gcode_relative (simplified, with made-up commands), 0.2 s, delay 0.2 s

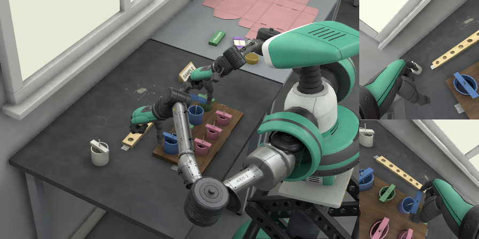R 454 -39 126, 1 0 -100, 100 -1 1, 47, tips 15 4 125, 15 87 126, 7 44 66, -10 41 58, -21 40 53. L 502 235 138, 0 0 -100, -100 1 0, 58, tips 15 3 124, 15 -97 125, 7 -44 74, -10 -40 66, -22 -39 59. Base. Camera -67 1250 1191, 31 -70 -65, -89 -46 7

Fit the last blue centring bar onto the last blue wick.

T1 G91 G1 X0.5 Y0.2 Z-15.8 A-0.1 B-0.5 C-0.5 S31.6
T2 G91 G1 X0.0 Y0.0 Z0.0 A0.0 B0.0 C0.0 S57.8
